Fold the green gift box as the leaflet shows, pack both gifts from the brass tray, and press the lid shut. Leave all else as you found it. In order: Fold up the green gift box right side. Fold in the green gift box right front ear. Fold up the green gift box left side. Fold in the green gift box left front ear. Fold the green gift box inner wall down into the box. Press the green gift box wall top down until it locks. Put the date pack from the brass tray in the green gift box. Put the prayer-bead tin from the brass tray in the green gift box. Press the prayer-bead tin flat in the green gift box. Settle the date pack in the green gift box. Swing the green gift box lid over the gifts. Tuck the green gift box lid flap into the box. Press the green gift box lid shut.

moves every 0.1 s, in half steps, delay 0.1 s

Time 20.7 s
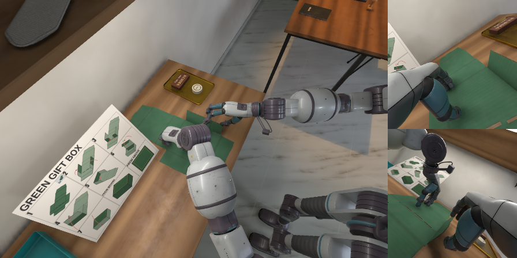C560 R519691371441580511421440515060t521518653i530598654m506598654e685663374 L473702345500600501588500452058t523481653i530402655m506402654e531668224

R488522453505524514500
R467514441502528502500 Lt503495500
R451508441502528498500 Li500500499
R440506456502524498500e422546368 Lt503496499
R430506472500520500500e416532424
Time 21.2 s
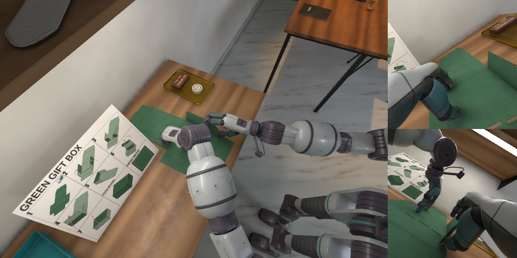C560 R515693361434571526434429526060t521518653i530598654m506598654e682681331 L473702345500600501588500452058t523480653i529402655m506402654e531668224

R428506497500516500500e422518495 Lt502497500
R430504520e430508542
R440506539e445502557 Lt501497500
R453508548e457500552 Lt501498501i500500501
R468508547t501500501e469500531
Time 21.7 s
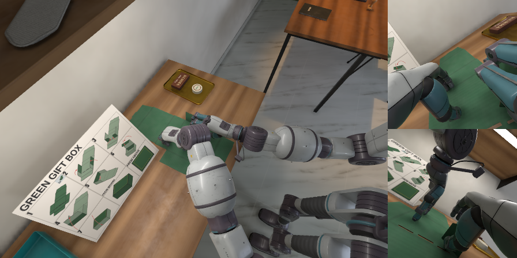C560 R498693362437570534438429533060t521518653i530598654m506598654e664686328 L472702345501600500588500452058t523481653i530402654m506403654e531668225

R480504542e480500516 Lt500498501
R490504527 Lt500498500
hold
Lt500499500m500499501
Lt499499500
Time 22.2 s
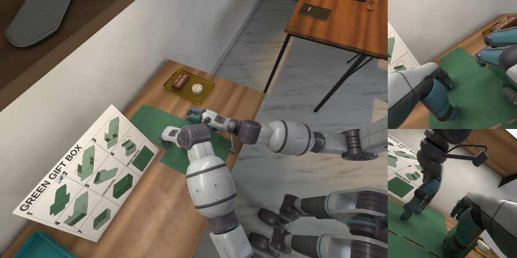C560 R494694369437570533438429533060t522518654i530598654m506598654e659686333 L472702345501600501588500453058t523481653i530403655m506402654e531668225

Rt500500499
Lt499500500i501498500m500498500
Rt499500499
R496506504
R494506503 Lt498500500
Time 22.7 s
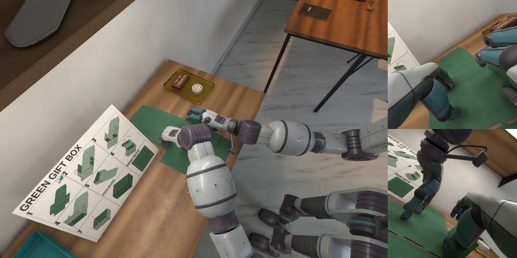C560 R494694369437570533438429533060t522518653i530598654m506598654e659686333 L472702345501600501588500453058t523481653i530402654m506402654e531668225

R494506503 Lt498501500m499498501
hold
R498504502
hold
R498500502t500501500i500499500m500499500 Lt498501501i500498501
R496472498498500498500t500503500i500498500 Lt497502501
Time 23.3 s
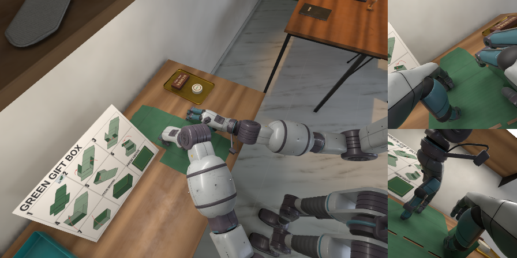C560 R494694369437570533438429533060t522518653i530598654m506598654e658686333 L472702345500600501588500453059t522481653i530402654m506402654e531668225

R494442495498498496500t500506500i500496500m500498500 Lm500497501
R492434503495488488500t499501500i501500500m500499500e492474610 Li500497500
R493450513492476475500i500501500e490454654 Lt497503500
R494462522491468467500t500497500i500502500e482438673
R494468520489462463500e473418682
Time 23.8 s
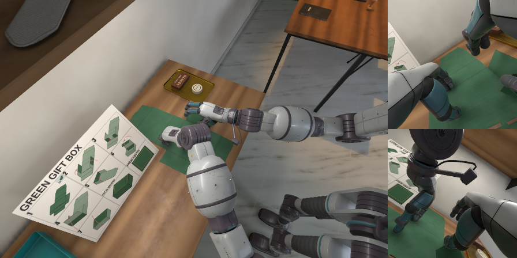C560 R493682370443578525427437528056t521520653i530596654m506597654e657681351 L472702345501600501588500453059t522481654i530402655m505402654e531668225

R494476520490460459500e467396690 Lt497503500
R494480522494458459500
R492488523497454462500 Lt497504500
R490494523499450462500
R486498525504444460500
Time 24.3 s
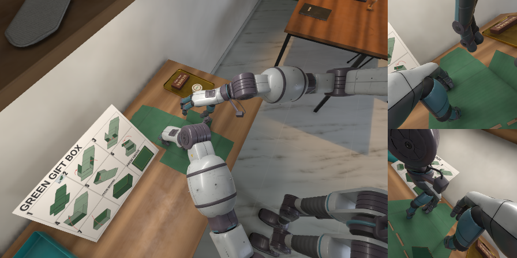C560 R494678373466594507406466500058t522519653i530597654m506597654e648657393 L472702345500600500588500453059t522481653i530402655m505402654e531668225

R482502524508438461500e418396581
R480508524512436461500 Lt497504500
R480510522511434463500 Lm501497501
R480512520513434465500
R480512518513436467500 Lt496505500
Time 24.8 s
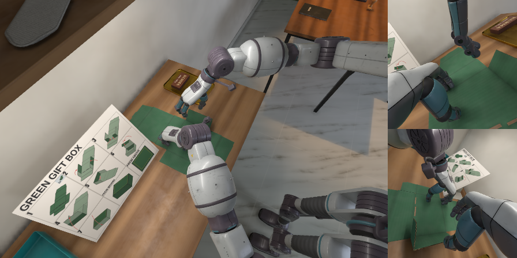C560 R492679379495600508414499449058t522519653i530597654m506597654e628634411 L472702345500600501588500453059t522482653i530402655m506402654e531668225

R481514514515440467500 Li501497500
R481514514515442469500
R483530513512450473500
R487566509508470483500 Li500498500
R490592497
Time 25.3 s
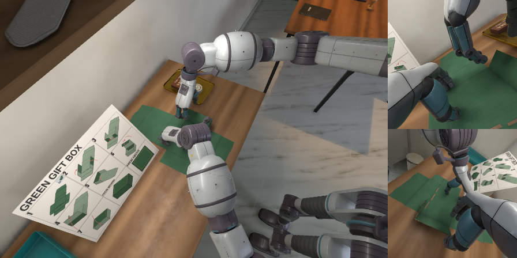C560 R489684383512597522450525417058t522519653i530597654m506597654e604626408 L472702345500600501589500453060t522482653i531401655m506402654e531668225

R486584479
R479556468 Li499499500m500497501
R477538466
R482532474
R487530483 Lt496505500
